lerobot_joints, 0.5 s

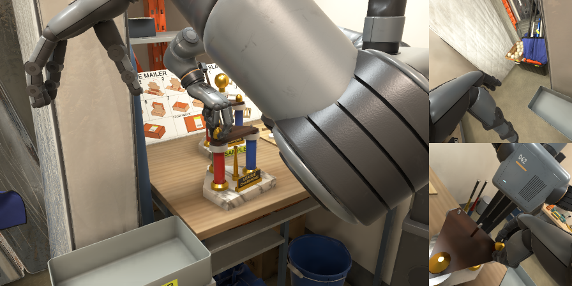R joints 103 34 -82 90 144 -96 -106, 413 39 201, -3 -1 -100, -100 -4 3, 17, tips 17 29 124, 25 64 124, 6 62 124, -13 42 57. L joints 100 146 -60 123 -84 101 -132, 292 441 408, 0 -1 -100, -64 -77 1, 96, tips 17 13 122, 29 -106 123, 6 -107 125, -18 -107 121. Torso joints 602. Base. Camera -139 667 509, 62 -69 -38, -75 -66 -3
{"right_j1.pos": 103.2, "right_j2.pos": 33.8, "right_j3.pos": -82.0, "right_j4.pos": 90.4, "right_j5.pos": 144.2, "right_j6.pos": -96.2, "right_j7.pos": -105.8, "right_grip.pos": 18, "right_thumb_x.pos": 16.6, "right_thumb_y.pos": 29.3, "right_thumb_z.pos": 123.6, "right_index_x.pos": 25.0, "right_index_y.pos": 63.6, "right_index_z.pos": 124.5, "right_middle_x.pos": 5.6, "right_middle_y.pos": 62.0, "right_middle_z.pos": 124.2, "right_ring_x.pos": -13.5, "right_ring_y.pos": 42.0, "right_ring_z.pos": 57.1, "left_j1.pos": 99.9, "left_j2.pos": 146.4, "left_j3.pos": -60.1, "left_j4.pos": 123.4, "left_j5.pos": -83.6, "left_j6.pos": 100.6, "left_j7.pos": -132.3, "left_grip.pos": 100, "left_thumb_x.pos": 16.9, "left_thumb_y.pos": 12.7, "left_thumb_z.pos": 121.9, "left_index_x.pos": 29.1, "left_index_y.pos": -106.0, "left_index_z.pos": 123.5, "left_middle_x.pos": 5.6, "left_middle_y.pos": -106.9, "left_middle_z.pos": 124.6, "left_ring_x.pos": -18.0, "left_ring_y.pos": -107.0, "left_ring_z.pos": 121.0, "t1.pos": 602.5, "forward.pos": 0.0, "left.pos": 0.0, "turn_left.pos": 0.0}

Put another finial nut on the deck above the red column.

{"right_j1.pos": 102.8, "right_j2.pos": 33.5, "right_j3.pos": -82.1, "right_j4.pos": 90.3, "right_j5.pos": 143.8, "right_j6.pos": -95.9, "right_j7.pos": -105.9, "right_grip.pos": 2, "right_thumb_x.pos": 17.8, "right_thumb_y.pos": 41.5, "right_thumb_z.pos": 120.4, "right_index_x.pos": 24.1, "right_index_y.pos": 57.7, "right_index_z.pos": 123.0, "right_middle_x.pos": 5.6, "right_middle_y.pos": 56.8, "right_middle_z.pos": 122.1, "right_ring_x.pos": -13.2, "right_ring_y.pos": 41.2, "right_ring_z.pos": 57.7, "left_j1.pos": 99.9, "left_j2.pos": 146.3, "left_j3.pos": -60.2, "left_j4.pos": 123.3, "left_j5.pos": -83.6, "left_j6.pos": 100.6, "left_j7.pos": -132.3, "left_grip.pos": 100, "left_thumb_x.pos": 16.8, "left_thumb_y.pos": 12.6, "left_thumb_z.pos": 122.0, "left_index_x.pos": 29.1, "left_index_y.pos": -106.0, "left_index_z.pos": 123.5, "left_middle_x.pos": 5.6, "left_middle_y.pos": -106.9, "left_middle_z.pos": 124.6, "left_ring_x.pos": -18.0, "left_ring_y.pos": -107.0, "left_ring_z.pos": 121.0, "t1.pos": 602.5, "forward.pos": 0.1, "left.pos": 0.0, "turn_left.pos": 0.0}
